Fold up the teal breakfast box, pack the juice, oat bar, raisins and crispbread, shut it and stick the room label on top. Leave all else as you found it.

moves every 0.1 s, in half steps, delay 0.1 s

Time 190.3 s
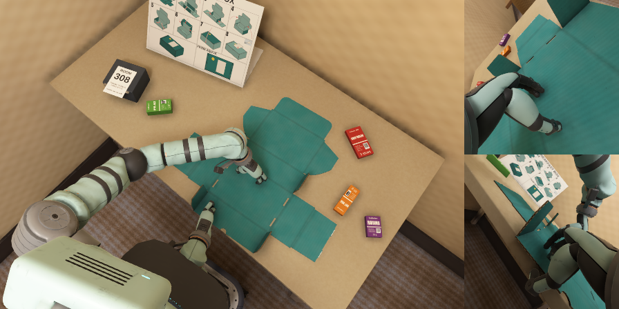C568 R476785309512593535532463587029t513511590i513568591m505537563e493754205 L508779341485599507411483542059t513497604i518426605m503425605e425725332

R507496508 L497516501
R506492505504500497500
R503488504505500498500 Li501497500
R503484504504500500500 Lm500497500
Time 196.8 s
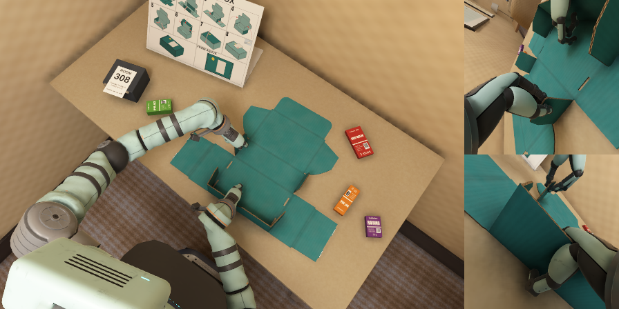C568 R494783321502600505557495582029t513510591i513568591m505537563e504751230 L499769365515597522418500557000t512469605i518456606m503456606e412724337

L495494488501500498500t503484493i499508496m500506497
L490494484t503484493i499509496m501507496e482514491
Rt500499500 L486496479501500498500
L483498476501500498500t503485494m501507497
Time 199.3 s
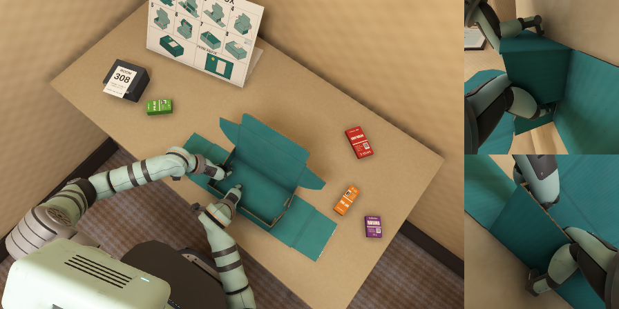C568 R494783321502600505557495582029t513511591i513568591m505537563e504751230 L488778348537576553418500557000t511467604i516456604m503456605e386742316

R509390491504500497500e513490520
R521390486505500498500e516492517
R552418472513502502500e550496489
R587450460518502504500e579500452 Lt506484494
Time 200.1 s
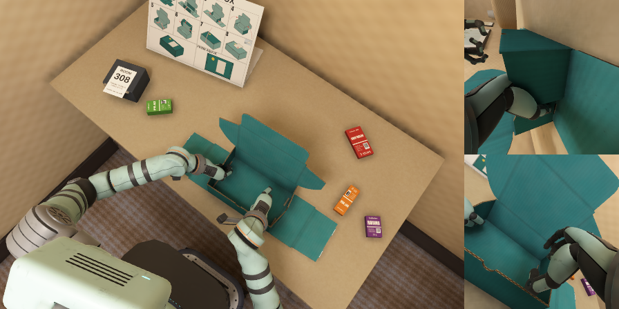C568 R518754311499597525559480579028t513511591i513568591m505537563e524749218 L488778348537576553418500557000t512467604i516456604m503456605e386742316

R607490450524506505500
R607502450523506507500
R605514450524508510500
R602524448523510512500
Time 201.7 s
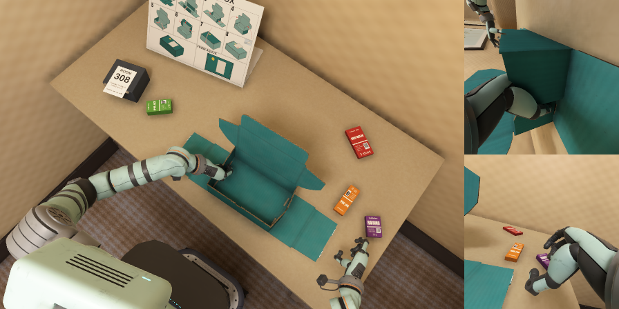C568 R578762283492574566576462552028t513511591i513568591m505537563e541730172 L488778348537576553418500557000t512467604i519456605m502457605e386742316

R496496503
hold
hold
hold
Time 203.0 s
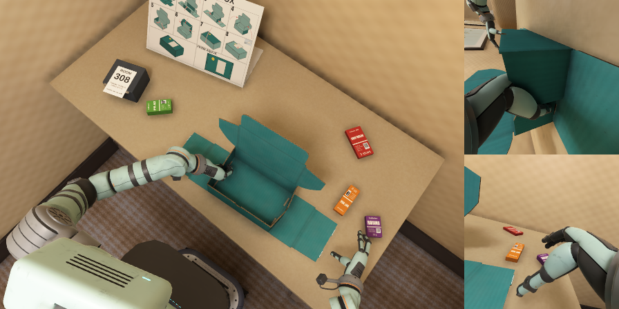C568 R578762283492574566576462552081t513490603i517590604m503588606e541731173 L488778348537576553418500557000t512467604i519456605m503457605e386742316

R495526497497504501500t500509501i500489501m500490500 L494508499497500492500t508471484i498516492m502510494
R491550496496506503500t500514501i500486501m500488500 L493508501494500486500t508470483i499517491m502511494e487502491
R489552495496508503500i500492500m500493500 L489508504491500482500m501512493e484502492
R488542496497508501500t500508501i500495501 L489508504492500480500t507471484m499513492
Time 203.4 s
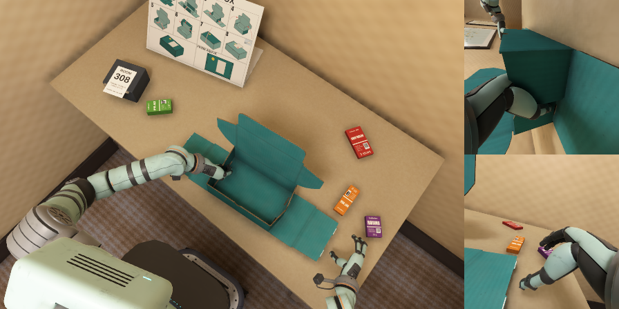C568 R577770283492575566578464551064t513501605i517577605m503579605e537734174 L488778348541576550418507557000t513466604i517456605m503456605e385742315

R485532504497504501500t500501500i500499500m500498500 L492508503493500483500m502511494
R480526508t500505500i500498500 L492508503494500486500
R472516511t500516499i500491500m500495500 L493508501495500487500m500513493
R466506514t500499500i500501500m500499500 L495508502m499514492
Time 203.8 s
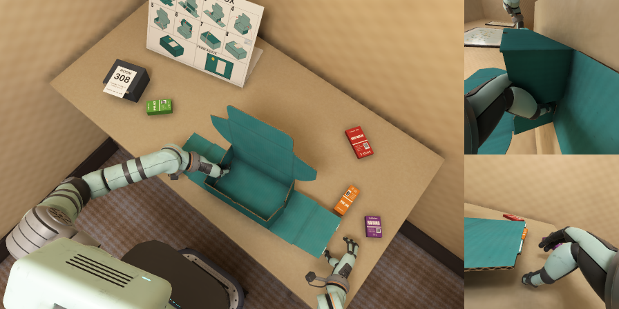C568 R574778283494576565580465549055t513507605i517573606m503576605e531739177 L487778349549575544419520556000t513466604i517456605m506456605e382741316

R465500516t500508499i500493499m500494499
R465498516t500492500i500503500m500499500e478514509
R468494515e480512508 L499508497504500500500m501512493
R470490516e480512508 L499508497506500505500
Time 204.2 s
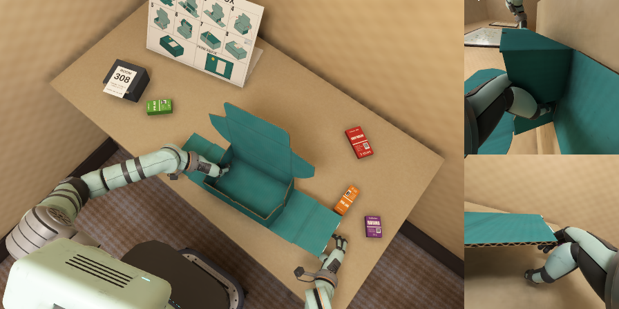C568 R566778287494576564580465549048t513510605i517570606m503572605e525743179 L487778349550574544420521555000t512466604i517456605m503457605e381741316

R472484515e482510509 L502508496512500508500
R471478517e484510510 L502508496515500510500
R471476517e486510511 L503510495517500511500
R471474519t500499499e485510513 L503510495520500510500
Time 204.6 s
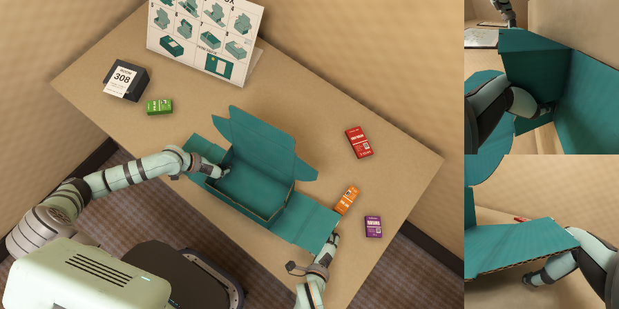C568 R560775291494576565580465549054t513506605i517572606m503573605e521746181 L487778348544575549418511557000t512466604i517456605m502457605e382742315

R469470522501496498500e489508513 L503510495522500511500m502510494
R463466526504494496500t500500499e492506512 L502512496521498508500
R456466530506492487500t500501500e484510514 L500512496516498504500t504471484i499519490m502509495
R451470531504488479500e478512518 L500514496513500500500
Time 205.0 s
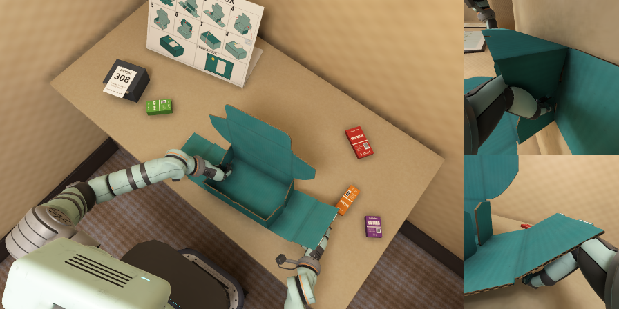C568 R552769296494575566577462551055t513505604i517573606m503573605e519748184 L488778348539572558418498557000t514466604i517456605m502458604e385744313

R445474535500484473500t500500501e486510520 L499514497512500499500
R444476537498480468500e495508520 L501516498511498501500
R449480535503482462500e487510518
R456484530508482457500e482508513
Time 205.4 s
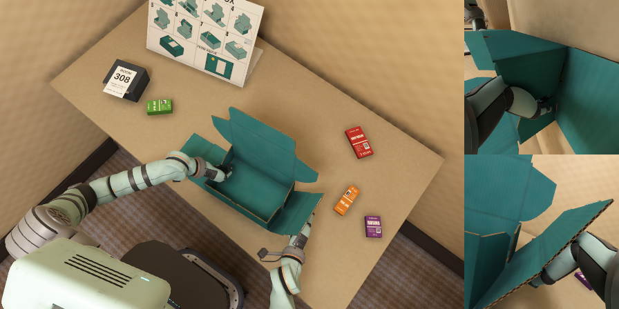C568 R541763303502575566560446559055t513505605i517573606m503573605e516750188 L488778348537571560419494558000t514467604i518456605m502459604e386744312

R463490524508472462500t500503500m500499500
R473494518506462470500t500507500i501497500m500498500
R483498512503456477500t500512499i501494499m500496499
R491500509500452482500t500498500i501501500m500501500
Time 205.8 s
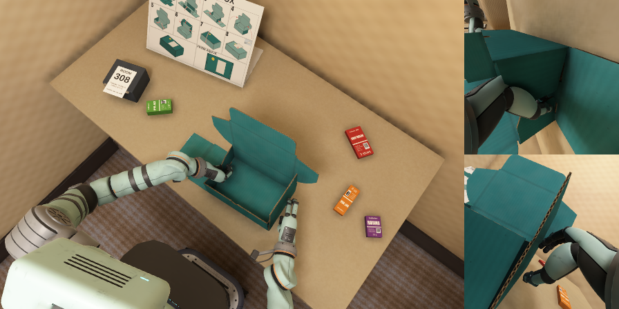C568 R534762309506570571528430566050t513509605i517572606m503572605e520749189 L488778348537571560418494557000t514467604i518456605m502459604e386744312

R491502509497448487500i502503500 L497514501505500498500
R488500512495448488500 L496514500503500499500
R488500512494448490500i505502500 L496512503499498497500
R487500513494448490500i507502500 L496510503496498498500
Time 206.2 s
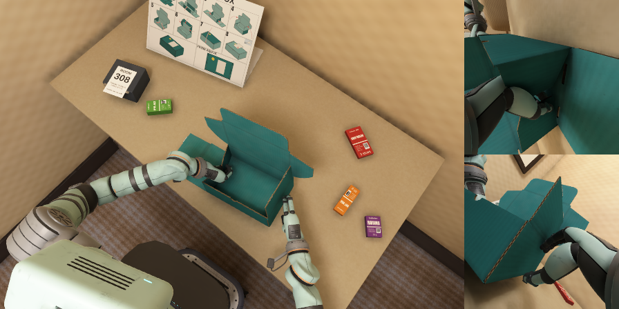C568 R533762310488571569494430571053t513507605i513571605m503573605e546735192 L488778347536572559419493558000t515467604i518456605m502461603e386744313

R488502514491446491500 L499508502495498502500
R490502515489446490500i507509501 L502508501494498504500
R490502515487448489500i505515501 L504506500492498503500
R488502514485448490500i505517501
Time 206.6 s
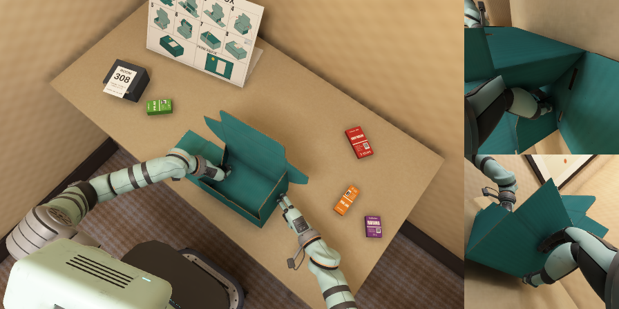C568 R532763311469576557462435566048t513506605i517562604m503570605e563717205 L488778348535575556418496557000t515467604i518456605m502461603e386743314

R487504513484450488500i505518500m501504501 L499506497497500501500
R487506513481452484500i504518499e507452589
R483512516474464476500i502517499m501505501 Lm501504498
R480520517468478466500i500515499m500506501
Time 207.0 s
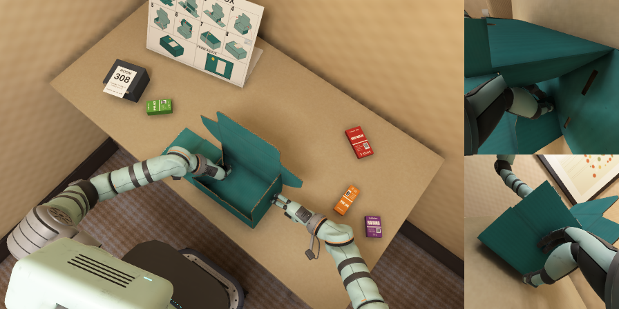C568 R531765312460585535435447554052t513506605i522571605m504569605e569704222 L488778349535576555418496557000t517468604i518455605m503463602e386743315

R479526516467488459500m499508501 L502506492496502498500
R479526516469496460500i498513498m499510501 L504502491496502496500
R484514514480500472500m498512501
R488504510i499508498m498513500
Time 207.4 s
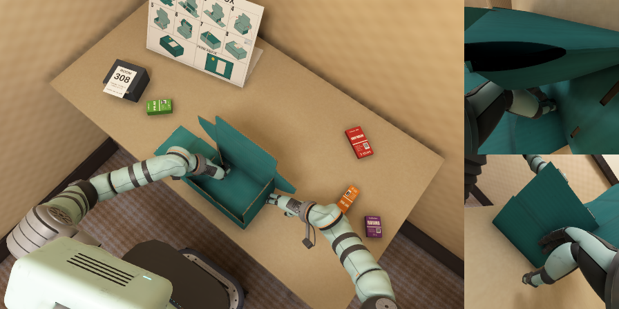C568 R530770313482598513421478557055t513506605i521578606m505568606e568691237 L487779349534576555417497556000t522470605i518458604m504466601e386743314

R488504507494500495500i498505498
Ri497504499m497512499
Ri497502499m497512499 L505500489
Ri497500499m497512498
R489502508i498499499m497513498
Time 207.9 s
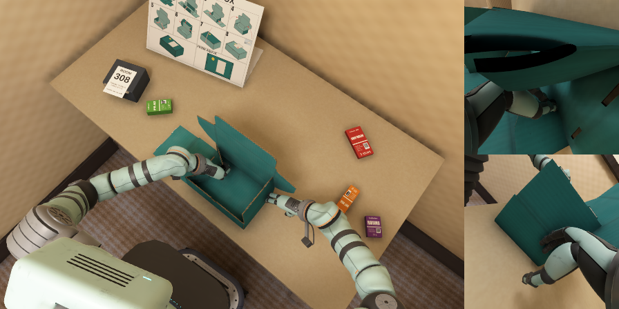C568 R530770313484598512420480557057t513506605i518580605m504570606e568688239 L487779349534576555417497556000t522471605i518459604m504466601e386743314

R496502504498504499500i499498500
R501498498500506500500i500496501m497514499
R504494491499504502500i501495502m498512499
R504490487502502505500i501496501
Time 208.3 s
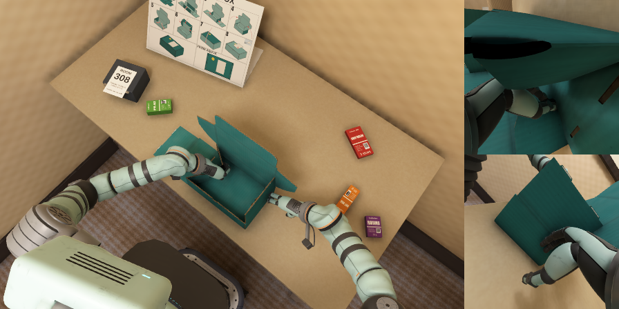C568 R531770312484598513422479559057t513506605i517577605m502574605e569689237 L487779349534576555417497556000t522469605i518458604m504466601e386743314

R498480481509502513500
R491468478516504521500i500498500m500507499 L503502495i498518490m501502499
R486460475520504528500m501504500
R481456475522504529500m501501500 Li498519489m501504497
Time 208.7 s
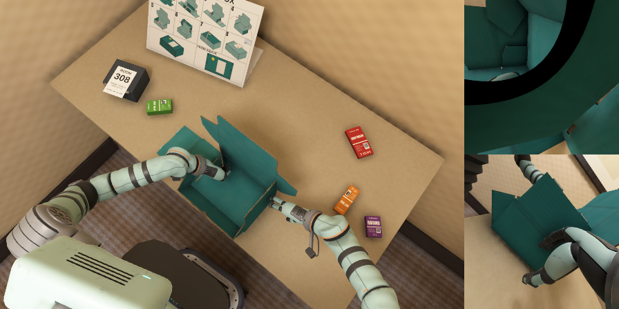C568 R531765307472594522426465558059t513506605i517573605m502581605e571692229 L488779348535577554417498556000t522467604i518457605m504464602e386743314

R478458478522504529500m501498500
R478464485521504526500m501496500 Lt496471485
R482474491520504523500m501495501
R484482496517502520500m501495501
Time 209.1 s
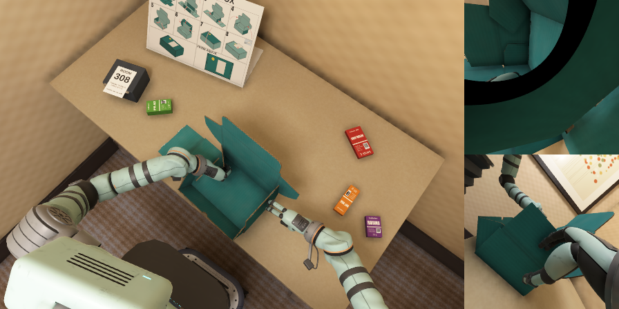C568 R526757304456582537437443552057t513506605i517573605m503579605e571698216 L488779348535577554418497557000t522466604i517457605m503464602e386743314

hold
R496496500503500504500m500497500
hold
hold
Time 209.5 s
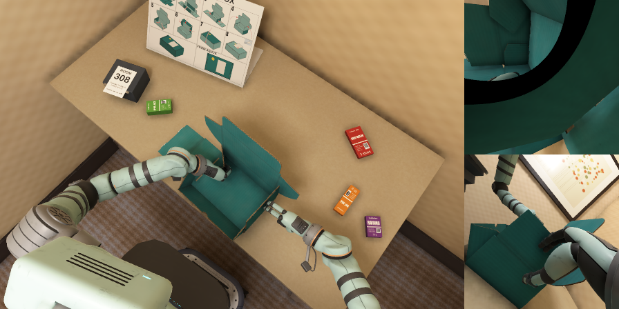C568 R525755303451576542441436549055t513506605i517573605m504574605e570703213 L488779348535577554418497557000t522466604i517457605m503464602e386743314

Rm500499500 Lt496473486m501506496
hold
hold
R499500497
hold
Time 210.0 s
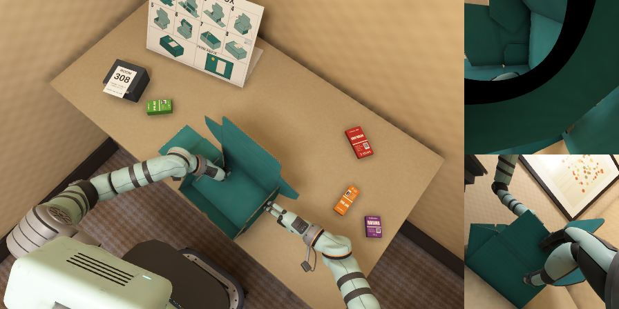C568 R525755304451576542441435549054t513506605i517573605m503573605e570703212 L488779348535577554418498557000t522466604i517457605m504464602e386743314

hold
hold
R505478485488506488500t500504500i500495500m500494500 L500500500492500503500t495476488i499517491
R512458472477510475500t500509500i500490500m500489500 L499498502484500510500t495479490i499515492m500505496
